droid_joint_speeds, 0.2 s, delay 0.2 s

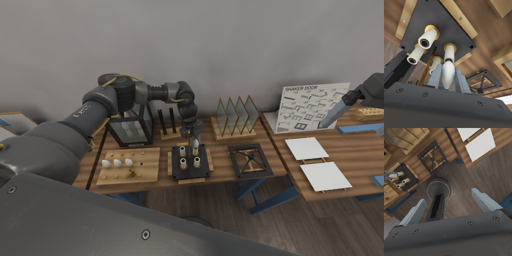R joints -33 140 52 121 -72 37 163, 427 -308 506, 0 0 -100, 0 -100 0, 110. L joints 76 18 -100 77 -67 9 19, 511 98 135, -21 -26 -94, 77 -64 1, 30. Torso joints 935. Base. Head 14 52. Camera 123 19 773, 60 15 -79, 25 -97 0

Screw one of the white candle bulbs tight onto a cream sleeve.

[0.00, 0.01, 0.01, 0.01, 0.00, 0.00, 0.02, 0.00, 0.24, -0.62, -0.74, -0.46, -0.13, 0.47, -1.88, 0.77, 0.000, 0.000, 0.000, 0.00, 0.00, 0.00]
